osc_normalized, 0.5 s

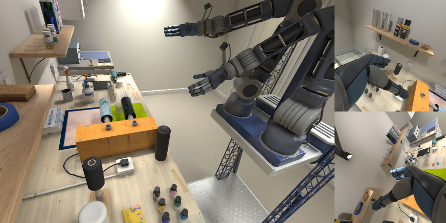R 569 -317 691, 93 36 0, 35 -89 -31, 81, tips 13 -10 103, 18 89 104, 3 90 105, -11 90 102. L 577 -59 548, 68 -56 -47, -60 -79 8, 81, tips 13 10 103, 18 -89 104, 3 -89 105, -11 -90 102. Camera 904 430 797, -36 -75 -56, -93 36 11

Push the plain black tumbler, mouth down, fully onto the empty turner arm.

[0.003, -0.001, -0.001, 0.000, 0.000, 0.000, -1.00, 0.000, 0.000, 0.000, 0.000, 0.000, 0.000, 0.000, 0.000, 0.000, 0.000, 0.000, 0.000, 0.105, -0.335, -0.659, 0.348, 0.255, -0.201, -1.00, 0.000, 0.000, 0.000, 0.000, 0.000, 0.000, 0.000, 0.000, 0.000, 0.000, 0.000, 0.000]
